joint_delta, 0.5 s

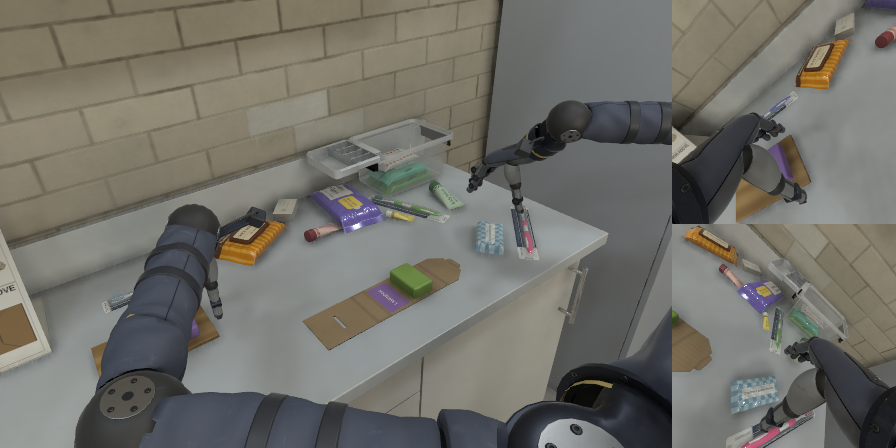R joints 111 64 -106 111 72 -59 46, 568 -277 114, 6 1 -100, 99 12 6, 96, tips 15 -12 123, 21 106 124, 4 106 125, -13 107 122, -28 104 102. L joints 96 52 -95 81 73 -59 36, 673 331 75, 0 0 -100, -100 -3 0, 94, tips 15 8 124, 21 -100 126, 4 -101 125, -13 -102 121, -28 -101 104. Torso joints 645. Base. Camera -9 444 600, 74 -42 -52, -53 -85 -6

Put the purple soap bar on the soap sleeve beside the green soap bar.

Rt500500500i500500500m500500500r500500500l500500500 L483504521410544521393499t500500500i500498500m500501500r500500500l500500500 B500500500
